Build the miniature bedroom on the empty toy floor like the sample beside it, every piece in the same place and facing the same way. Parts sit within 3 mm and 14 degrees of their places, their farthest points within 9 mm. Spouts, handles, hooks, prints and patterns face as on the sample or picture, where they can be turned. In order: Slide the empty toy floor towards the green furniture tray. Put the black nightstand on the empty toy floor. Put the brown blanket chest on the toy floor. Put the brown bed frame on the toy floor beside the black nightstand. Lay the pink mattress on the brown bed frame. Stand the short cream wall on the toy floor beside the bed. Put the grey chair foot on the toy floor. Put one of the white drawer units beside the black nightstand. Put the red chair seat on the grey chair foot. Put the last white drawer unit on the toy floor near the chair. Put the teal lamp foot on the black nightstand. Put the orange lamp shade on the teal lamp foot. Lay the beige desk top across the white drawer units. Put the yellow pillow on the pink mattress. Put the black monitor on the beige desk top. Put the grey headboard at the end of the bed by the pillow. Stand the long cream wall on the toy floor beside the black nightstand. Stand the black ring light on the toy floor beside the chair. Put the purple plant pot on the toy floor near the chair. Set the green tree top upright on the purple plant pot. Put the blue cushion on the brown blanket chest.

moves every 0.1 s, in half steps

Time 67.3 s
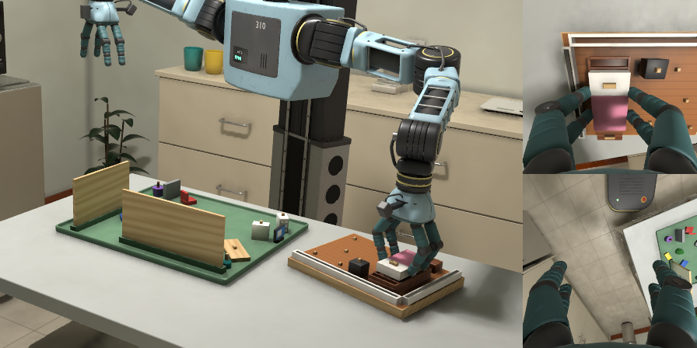C518 R407570687500600500563500422112t519434631i519566631m481566631r481434631e406528763 L572629540500600500430500572044t519530630i519469631m481470631r481530631e593555612

L502506502
L502506504
hold
hold
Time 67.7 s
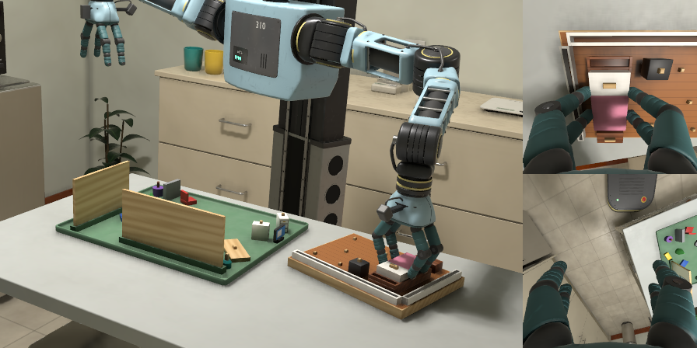C518 R407570687500600500563500422112t519434631i519566631m481566631r481434631e406528763 L572630540500600500430500572044t519530630i519469631m481470631r481530631e593555611

L500498502
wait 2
L500506502
L500512502
L500512504
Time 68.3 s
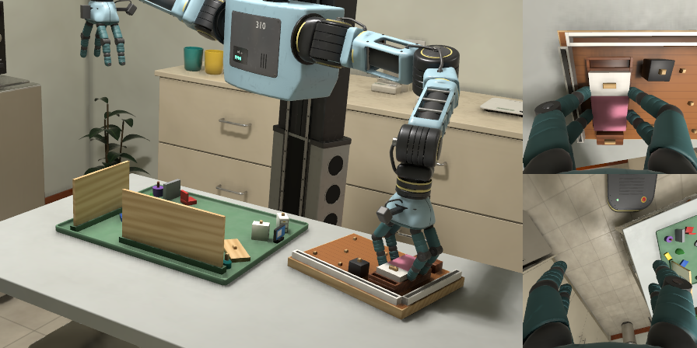C518 R407570687500600500563500422112t519434631i519566631m481566631r481434631e406528763 L572631540500600500430500572044t519530630i519469631m481470631r481530631e593555611

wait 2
L502508502
hold
Lt500491498i500517496m500516496r500485497
L502504502t500497499i500506499m500506499r500495499
L502498502t500501500i500499500m500499500r500501500
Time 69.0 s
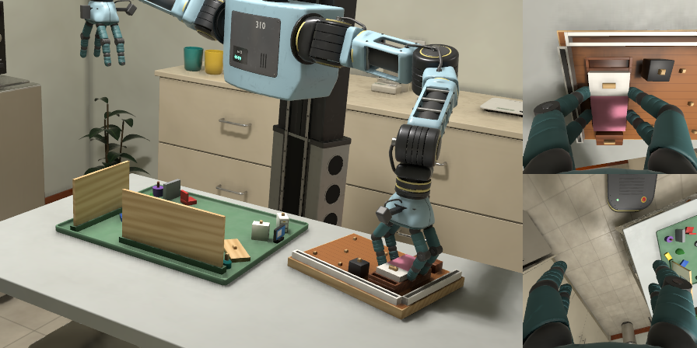C518 R406570688500600500563500422112t519434631i519566631m481566631r481434631e406528763 L572631540500600499430501572045t519530630i519468631m481469631r481530630e592555611

Lt500503500i500497500m500497500r500503500
Lt500505500i500495500m500495500r500505500
Lt500507500i500494500m500494500r500506500
Lm500496500r500507500
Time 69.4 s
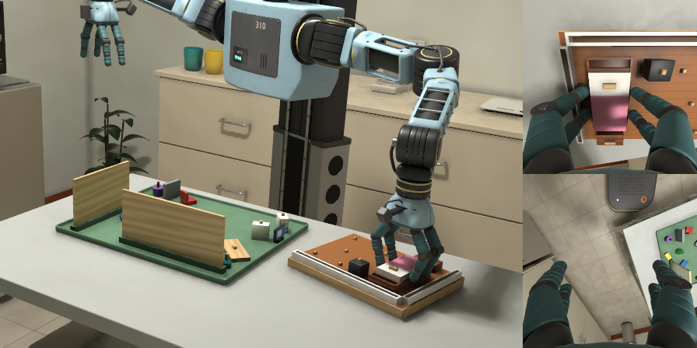C518 R407570687500600500563500422112t519434631i519566631m481566631r481434631e406528763 L572631540500600500430500572057t519536630i519463631m481464631r481536630e593555611

Lt500503501i500498500r500503501
hold
hold
L500478502
L500462502
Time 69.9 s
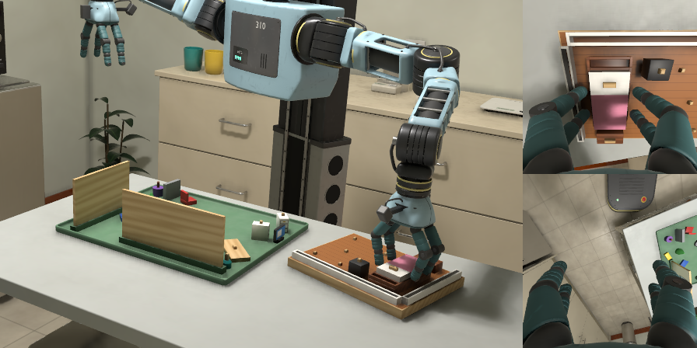C518 R407570687500600500563500422112t519434631i519566631m481566631r481434631e406528763 L572630540500600500430500572060t519538631i519462631m481463631r481538631e593555611

L500462502
hold
hold
hold
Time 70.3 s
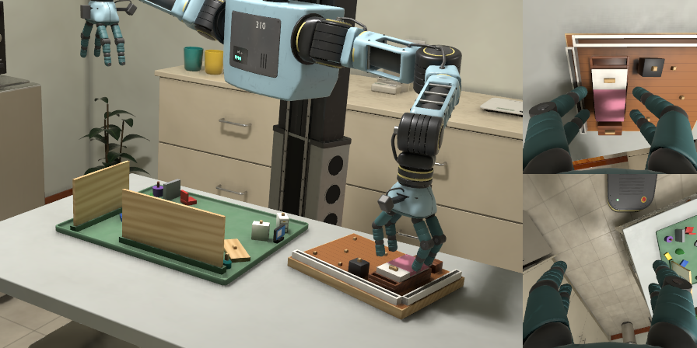C518 R407570687500600500563500422112t519434631i519566631m481566631r481434631e406528763 L572626540500600500430500572060t519538631i519462631m481463631r481538631e594555612

hold
L498478504t500494500i500506500m500506500r500494500
L487454507t500488500i500512500m500512500r500488500
L452434518498498502500t500488500i500512500m500512500r500488500
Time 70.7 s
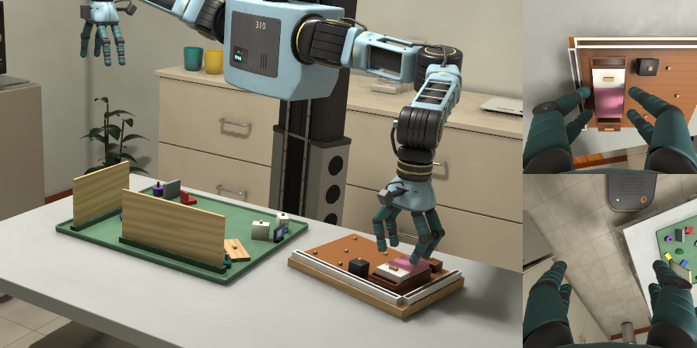C518 R407570687500600500563500422112t519434631i519566631m481566631r481434631e406528763 L572623540500600500430500572050t519533631i519466631m481467631r481533631e594554613

L413432529498494504500t500488500i500512500m500512500r500488500e503506506
L378446540496492504500t500487500i500512500m500512500r500487500
L360464545496490506500t500495500m500508500r500492500
L352482548496488506500t500495499i500507499m500506499r500492498
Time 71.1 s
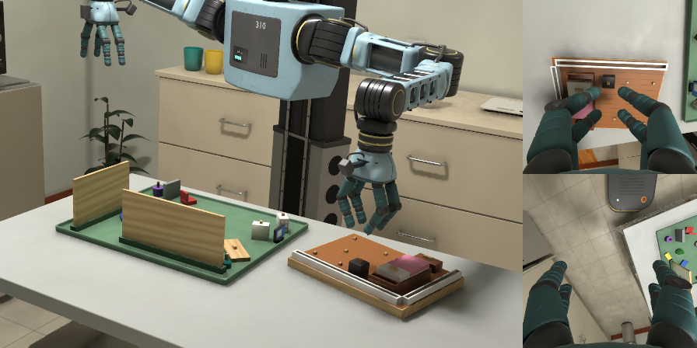C518 R407570687500600500563500422112t519434631i519566631m481566631r481434631e406528763 L551613546498600497427501568022t519518631i519481631m481481631r481519631e594555613

L349492550495486508500t500497500i500504500m500504500r500496500
L347496552493486507500t500495499i500505499m500505499r500493498
L345498551493486507500t500491497i500512496m500512496r500487496
L345500551493486507500t500498499i500503499m500503499r500497499
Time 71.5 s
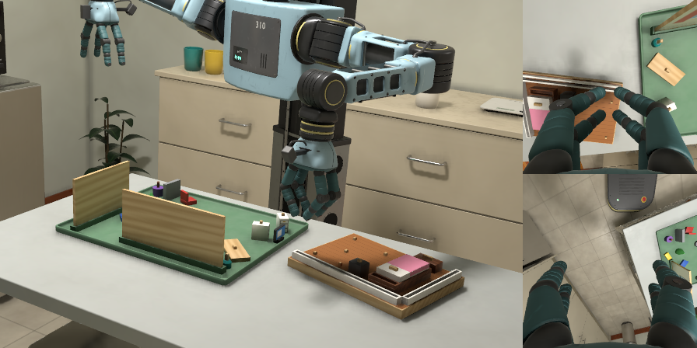C518 R407570687500600500563500422112t519434631i519566631m481566631r481434631e406528763 L525612554496600492422501562006t519511629i519489629m481489629r481509629e588552607

L345500551493486509500t500502501i500498501m500498501r500503501
L345500551493486509500
L345500551491486509500r500505502e406476452
L345500551491488507500e391476453
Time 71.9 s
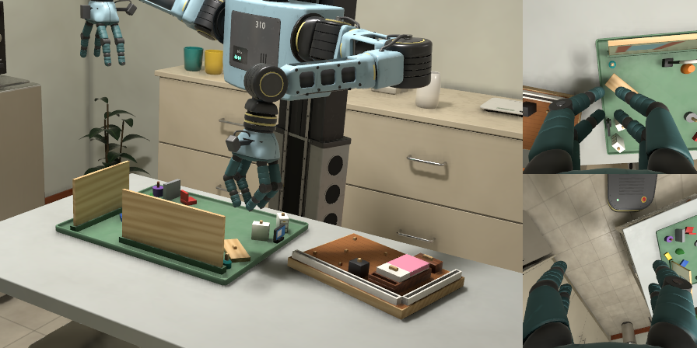C518 R407570687500600500563500422112t519434631i519566631m481566631r481434631e406528763 L499613562492599487417501555014t519515631i519485631m481485631r481514631e575549599

L347500552493488507500e381476458
L351504550494488505500e378478468
L360508547496490506500
L393518537496492504500
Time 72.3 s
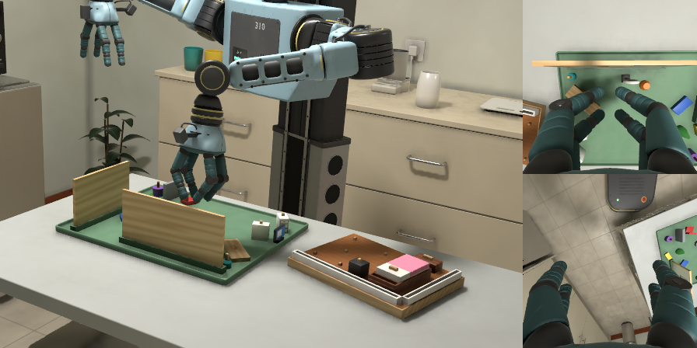C518 R406570687500600500563500422112t519434631i519566631m481566631r481434631e406528763 L476613569491598484413501550014t519515631i519485631m481485631r481515631e555545593

L430524526498496504500
L465522515
L485514507
L496506502
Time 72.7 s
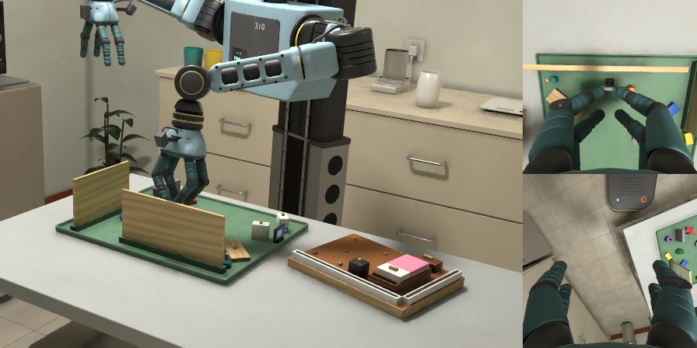C518 R406570687500600500563500422112t519434631i519566631m481566631r481434631e406528763 L467617572490598482413500548014t519515631i519485631m481485631r481515631e547545592

hold
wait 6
L502500500
hold
hold
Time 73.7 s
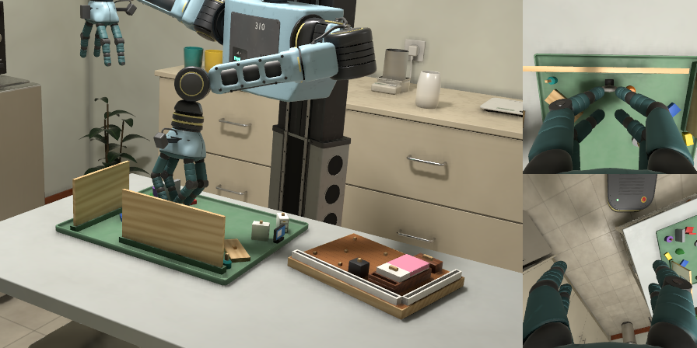C518 R406570687500600500563500422112t519434631i519566631m481566631r481434631e406528763 L467617572490598482413500549014t519515631i519485631m481485631r481515631e546546592

L500480504t500501500
L493460509
L466442525502500498500
L436440547506500495500
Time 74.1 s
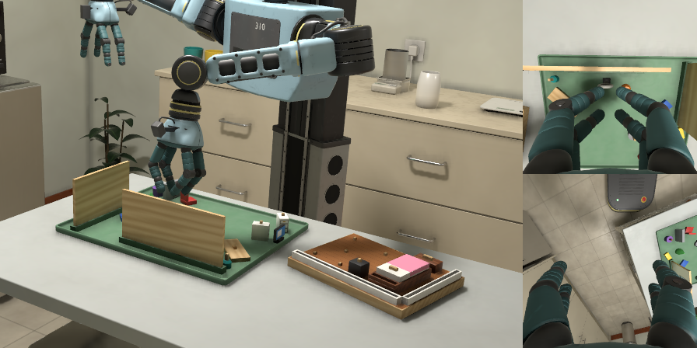C518 R407570687500600500563500422112t519434631i519566631m481566631r481434631e406528763 L464611574490598483413500549015t519516631i519485631m481485631r481515631e546544592

L406452567511500493500
L389470577515500491500
L381486582517500491500
L379494584517500491500
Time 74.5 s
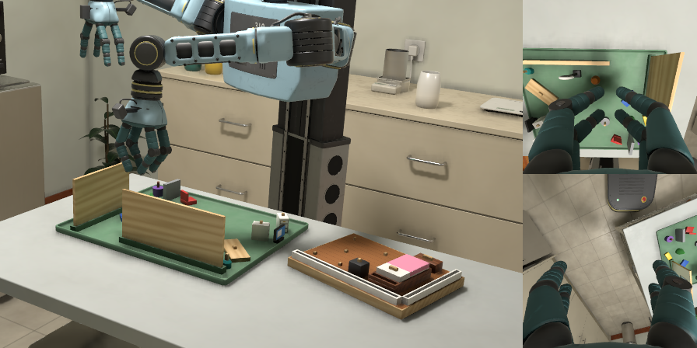C518 R406570687500600500563500422112t519434631i519566631m481566631r481434631e406528763 L445606586496600492413501548015t519516631i519485631m481485631r481515631e527542595

L385502583515500491500
L393508578513502493500
L419516560508502497500
L449522538
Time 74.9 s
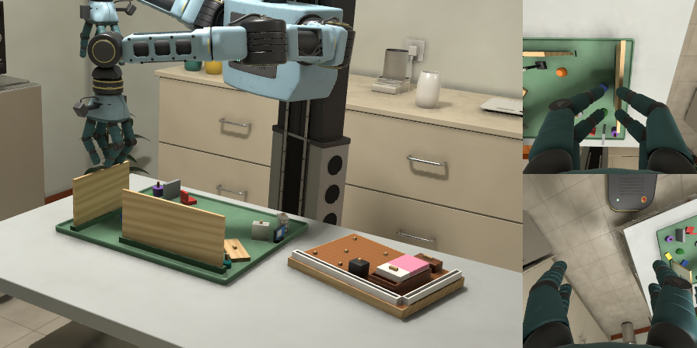C518 R406570688500600500563500422112t519434631i519566631m481566631r481434631e406528763 L428608599501600499413501549015t519516631i519485631m481485631r481515631e505545605

L476518518502500500500
L493512507
L500504502
L502502500
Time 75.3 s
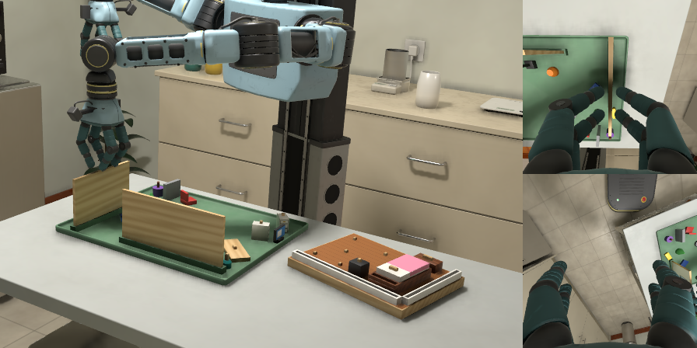C518 R406570687500600500563500422112t519434631i519566631m481566631r481434631e407528763 L425610600501600500413501549015t519516631i519485631m481485631r481515631e501547607

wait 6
L504498500
hold
hold
hold
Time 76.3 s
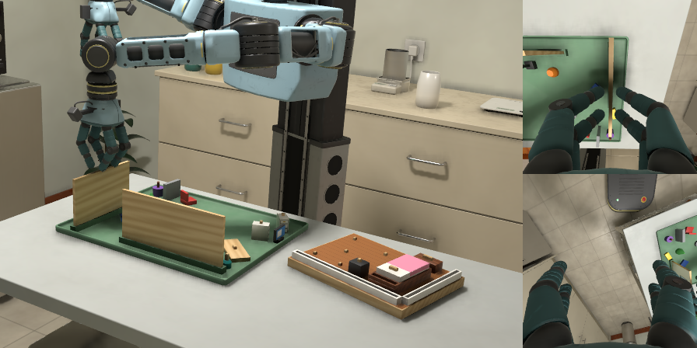C518 R406570687500600500563500422112t519434631i519566631m481566631r481434631e406528763 L426610600501600499413501549015t519516631i519485631m481485631r481515631e501547607

L502514500500500502500
L502530500500500504500
L502538500
L504534500
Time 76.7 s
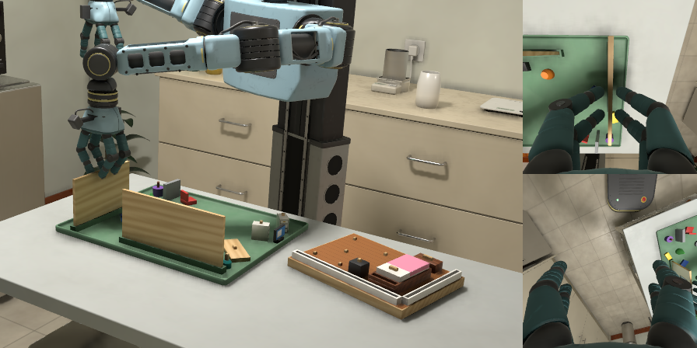C518 R406570687500600500563500422112t519434631i519566631m481566631r481434631e406528763 L425614600499600499413500549015t519516631i519485631m481485631r481515631e502548607

L504522500500500502500
hold
hold
hold
Lt500495500i500504500m500504500r500495500
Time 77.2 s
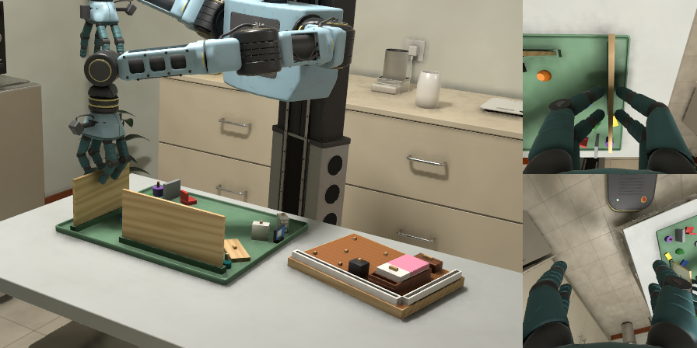C518 R406570687500600500563500422112t519434631i519566631m481566631r481434631e406528763 L425617600499600499413499549015t519516631i519485631m481485631r481515631e502550606

hold
Lt500495500i500504500r500495500
Lt500495500i500504500m500504500r500495500
Lt500495500i500504500m500504500r500495500
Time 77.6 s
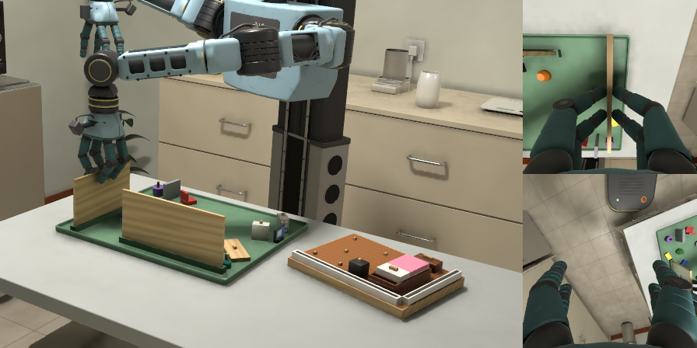C518 R406570687500600500563500422112t519434631i519566631m481566631r481434631e406528763 L425617600499600499413499549006t519511631i519489631m481488631r481510631e502550606

Lt500495500i500505500m500504500r500494500
Lt500495498i500508497m500508497r500491496
Lt500486492i500523487m500522488r500477487
Lt500477485i500535475m500534476r500466475
